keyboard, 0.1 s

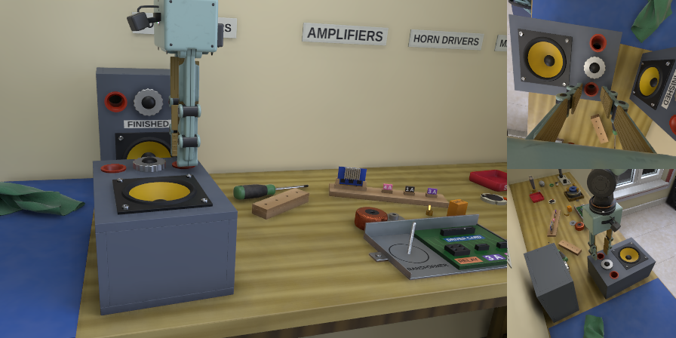R -109 203 729, 0 100 0, -34 0 94, 50. Camera 369, 2 31 95, 100 -5 0

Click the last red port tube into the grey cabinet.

> r12 s1
